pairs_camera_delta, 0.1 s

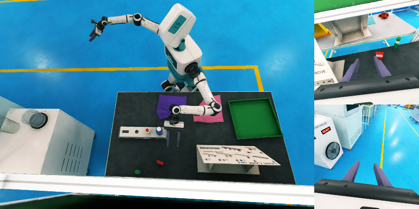R -665 -666 1663, -73 36 58, -12 -90 41, 55. L 109 279 1159, -3 97 25, -99 -6 11, 56. Base. Camera 1375, -8 -41 -91

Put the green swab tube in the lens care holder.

R: position x=+1 y=+1 z=+0 rotation rx=+0.0 ry=+0.0 rz=+0.1 | L: position x=+1 y=-1 z=+0 rotation rx=-0.1 ry=-0.1 rz=+0.2 | base forward=+37 left=-1 turn_left=-4.0
